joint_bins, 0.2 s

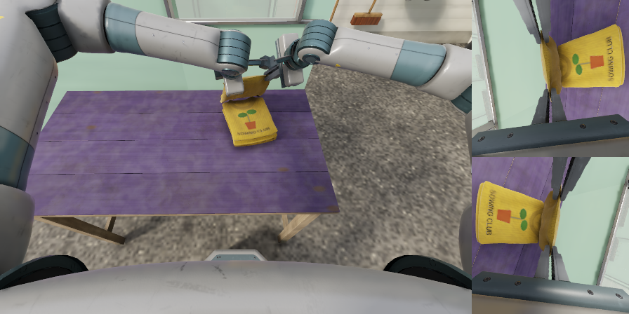R joints 81 39 -86 109 -128 64 -30, 730 -113 212, 60 26 -76, 74 18 65, 6. L joints 95 17 -104 107 51 -83 19, 697 20 213, 64 5 -76, -74 -18 -64, 6. Torso joints 742. Base. Head 0 58. Camera 126 -1 652, 53 0 -85, 0 -100 0

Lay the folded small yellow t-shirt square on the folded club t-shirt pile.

124 132 127 137 120 129 134 10 125 126 125 136 120 123 137 12 128 128 128 128 128 128
